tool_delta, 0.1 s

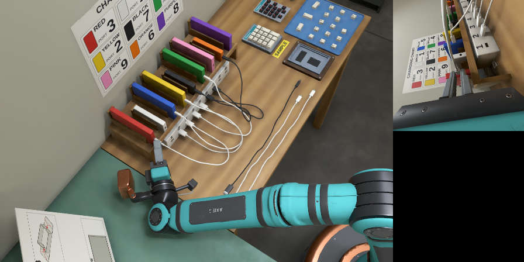R -186 1090 559, -16 -2 99, 0 100 2, 11. Camera 1199, -6 87 49, 100 6 0

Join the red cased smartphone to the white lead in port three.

R496500504500499500489
